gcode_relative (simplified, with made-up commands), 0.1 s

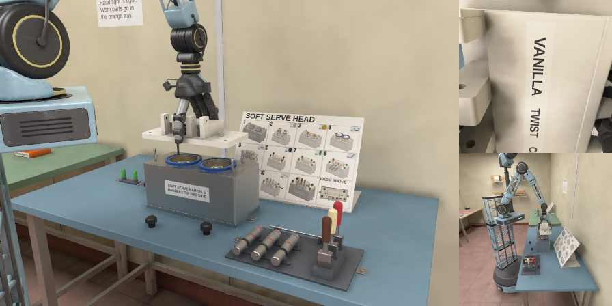R 477 278 242, 0 0 -100, 78 63 1, 137, tips 0 -80 178, 30 78 180, 0 81 179, -30 78 180. Base. Camera 147 -847 486, 36 90 -26, 93 -38 -3

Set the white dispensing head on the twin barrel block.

G91 G1 X0.0 Y-13.0 Z-4.2 A0.0 B0.0 C0.0 S122.5
